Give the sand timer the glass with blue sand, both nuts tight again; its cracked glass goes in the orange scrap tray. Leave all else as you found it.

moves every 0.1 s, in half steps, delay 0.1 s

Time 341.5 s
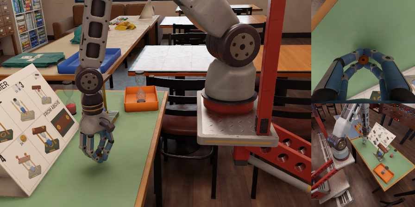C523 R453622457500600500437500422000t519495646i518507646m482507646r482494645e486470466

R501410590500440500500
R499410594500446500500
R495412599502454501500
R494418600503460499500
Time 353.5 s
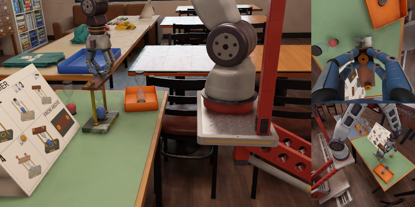C523 R445586546500600500595500470019t518483646i518518646m482517646r482482646e505460510

R500500500500492500500
R500500500500450500500t500501500
R500500500500404500500
R500500500500380500500
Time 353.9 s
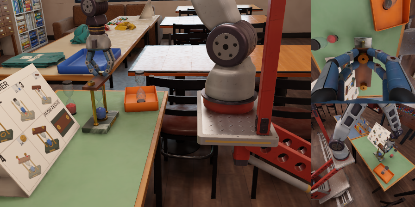C523 R445586546500600500600500503018t518483646i518517646m482517646r482482646e505460510

R500500500500374500500
R500500500500374500500
R500500500500374500500
R500500500500374500500
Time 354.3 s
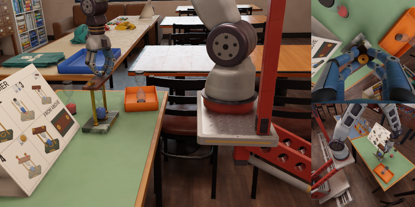C523 R445586546500600500560500580018t518483646i518517646m482517646r482482646e505460510

R500500500500374500500
R500500500500374500500
R502500501500374500500
R502500501500374500500
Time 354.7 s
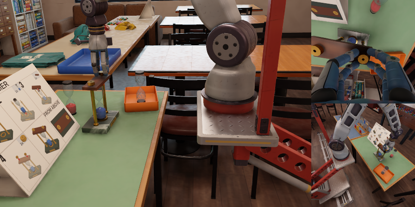C523 R445586546500600500475500597018t518483646i518517646m482517646r482482646e505460510

R500500500500374500500
R500500500500374500500
R500500500500374500500
R500500500498374499500
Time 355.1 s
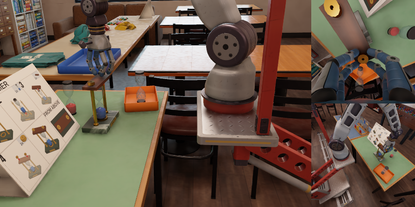C523 R445586546500600500409500541018t518483646i518517646m482517646r482482646e505460510

R500502500498374499500
R500502500500374500500
R500500500500374500500
R500498500500374500500
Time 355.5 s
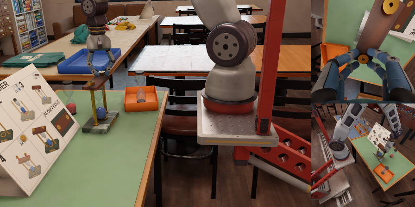C523 R445586546500600500411500454018t518483646i518517646m482517646r482482646e505460510

R500500500500374500500t500501500i500499500m500499500r500501500
R500500500500374500500t500504500i500496500m500496500r500504500
R500500500500374500500
R500500500500374500500t500504500i500496500m500496500r500504500
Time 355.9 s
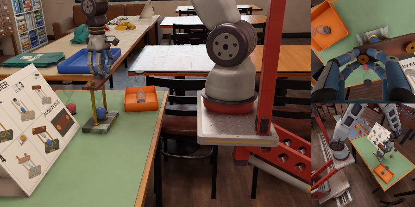C523 R445586546500600500481500402012t518486646i518515646m482515646r482485646e505460510

R500500500500376500500t500504500i500496500m500496500r500504500
R500500500500374500500t500504500i500496500m500496500r500504500
R500500500500382500500t500504500i500496500m500496500r500504500
R500500500500424500500t500504500i500496500m500496500r500504500
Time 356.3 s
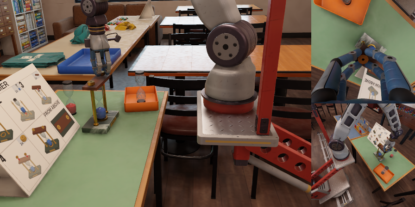C523 R445586546500600500563500422003t518491646i518510646m482510646r482489646e505460510

R500500500500470500500t500504500i500496500m500496500r500504500
Rt500504500i500496500m500496500r500500501
Rt500501500i500497500m500498500r500501500
R500500500500508500500t500503498i500495497m500495497r500506497
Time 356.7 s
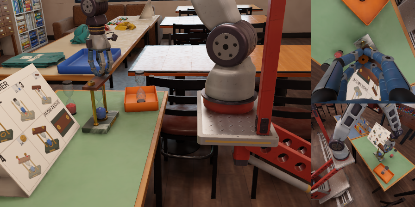C523 R445586546500600500573500431000t518494647i518508647m482508647r482490647e505460510

R500500500500550500500t500505497i500492496m500492496r500510496
R500500500500596500500r500509496
R500500500500620500500t500506498i500492497m500492497r500508497
R500500500500626500500
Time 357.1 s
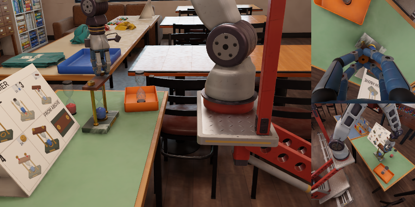C523 R445586546500600500526500403000t518494646i518507646m482507646r482493646e505460510

R500500500500626500500
R500500500500626500500
R500500500500626500500r500508497
R500500500500626500500
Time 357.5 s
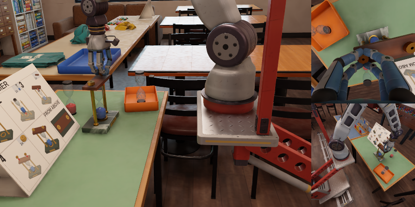C523 R445586546500600500440500420000t519494647i518507646m482506646r482493646e505460510

R500500500500626500500
R500500500500626500500
R500500500500626500500
R500500500500626500500
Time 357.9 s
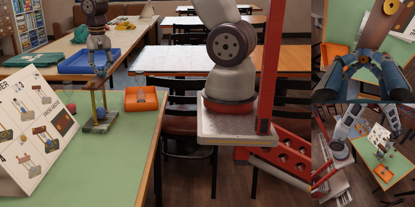C523 R445586546500600500400500496000t519494647i518507646m482507646r482493646e505460510

R500500500500626500500
R500500500500626500500
R500500500500626500500
R500500500500626500500
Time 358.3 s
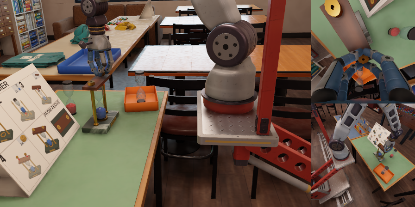C523 R445587545500600500435500576000t519494647i518507646m482507646r482493646e505460510

R500500500500626500500
R500500500500628500500
R500498500500628500500
R500498500500626500500
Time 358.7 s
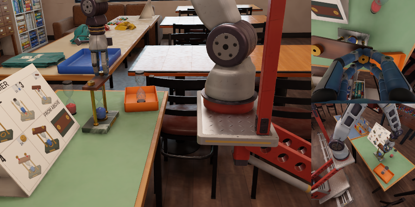C523 R445587545500600500519500598000t519494647i518507646m482507646r482493646e505460510

R500500500500626500500
R502500501500626500500t500506497
R502498501500626500500
R500498500501626498500
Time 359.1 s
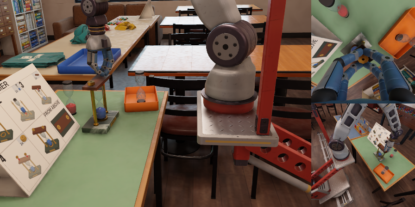C523 R445587546500600500588500547000t519494647i518507646m482506646r482493646e505460510

R500500500501626498500t500502498i500497498m500497498r500503498
R500500500500618500500t500495500i500504500m500504500r500496500
R500498500500576500500t500490500i500510500m500510500r500491500
R500498500500530500500t500490501i500511501m500510501r500490501
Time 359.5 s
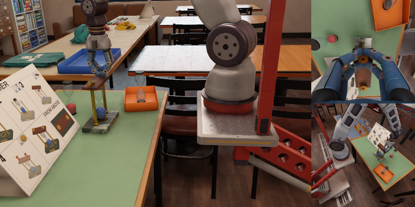C523 R445586546500600500596500472004t519489646i518510646m482510646r482490646e505460510

Rt500493500m500508500r500491500
Ri500503500m500503500r500496500
R500500500500492500500m500501500r500499500
R500500500500450500500
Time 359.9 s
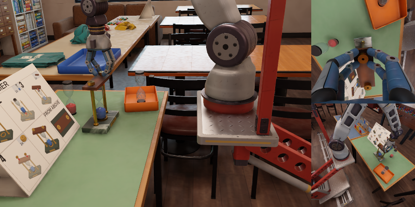C523 R445586546500600500596500472018t519483646i518517646m482517646r482482646e505460510

R500500500500404500500
R500500500500380500500t500501500
R500500500500376500500
R500500500500374500500
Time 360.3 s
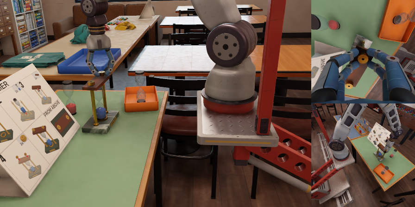C523 R445586546500600500589500546018t519483646i518517646m482517646r482483647e505460510

R500500500500374500500
R500500500500374500500
R500500500500374500500
R500500500500374500500
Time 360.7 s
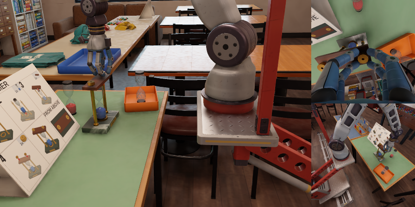C523 R445586546500600500519500598017t519483646i518517646m482517646r482483647e505460510

R500500500500374500500
R500500500500374500500
R500500500500374500500
R500500500500374500500
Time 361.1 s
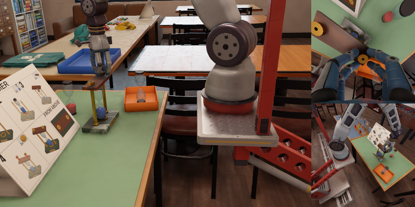C523 R445586546500600501435500576017t519483646i518517646m482517646r482483647e505460510

R500500500498374499500
R500500500498374499500
R500502500500374500500
R500500500500374500500
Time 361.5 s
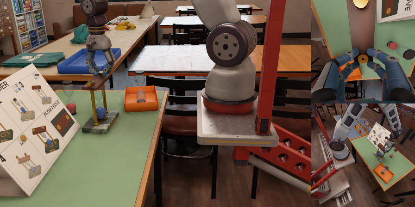C523 R445586546500600500400500497017t519483646i518517646m482517646r482483647e505460510

R500500500500374500500
R500500500500374500500
R500500500500374500500t500501500i500499500m500499500r500502500
R500500500500374500500t500504500i500496500m500495500r500505500
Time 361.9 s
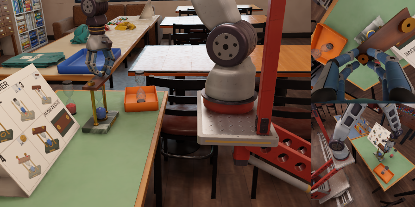C523 R445586546500600500440500420017t519484646i518517646m482517646r482483647e505460510

R500500500500374500500r500505500
R500500500500374500500t500504500i500496500m500495500r500505500
R500500500500374500500t500504500i500496500m500495500r500505500
R500500500500374500500t500504500i500496500m500495500r500505500
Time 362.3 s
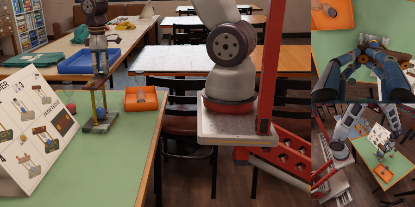C523 R445586546500600500525500403008t519489646i518512646m482512647r482489647e505460510

R500500500500384500500t500504500i500496500m500495500r500505500
R500500500500424500500t500504500i500496500m500495500r500506500
Rt500504500i500495500m500495500r500500499
Rt500504500i500495500r500499499
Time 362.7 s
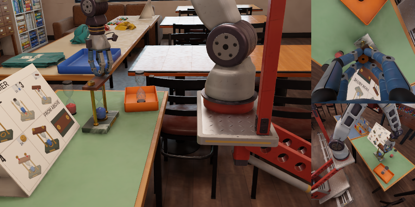C523 R445586546500600500573500431000t519493647i518509647m482507647r482492647e505460510

R500500500500500500500t499502499i500496498m500495498r500507497
Rt499506497i500491495m500490495r500513496
R500500500500508500500
R500500500500550500500
R500500500500596500500i500492497
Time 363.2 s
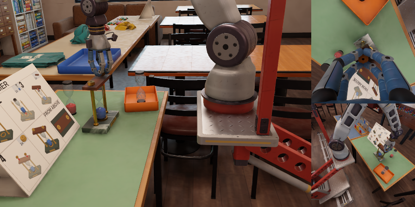C523 R445586546500600500569500428000t519494646i518507646m482506647r482494647e505460510

R500500500500620500500
R500500500500626500500
R500500500500626500500
R500500500500626500500
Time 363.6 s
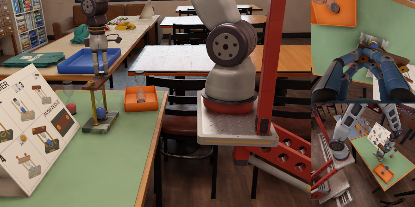C523 R445586546500600500492500400000t519494646i518506646m482507647r482495647e505460510

R500500500500626500500
R500500500500626500500
R500500500500626500500
R500500500498626499500
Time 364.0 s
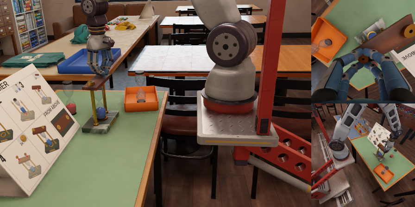C523 R445586546500600500417500444000t519494646i518506646m482507647r482495647e505460510

R500500500498626499500
R500500500500626500500
R500500500500626500500
R500500500500626500500
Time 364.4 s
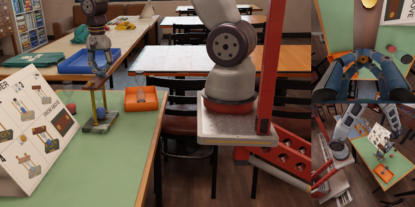C523 R445586546500600500404500529000t519494646i518506646m482507647r482495647e505460510

R500500500500626500500
R500500500500626500500
R500500500500626500500
R500500500500626500500
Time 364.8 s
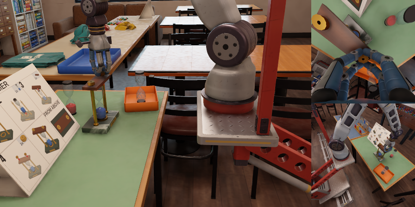C523 R445587546500600500463500593000t519494646i518506646m482507647r482495647e505460510

R500500500500626500500
R500500500500628500500
R500500500500628500500
R500500500500626500500
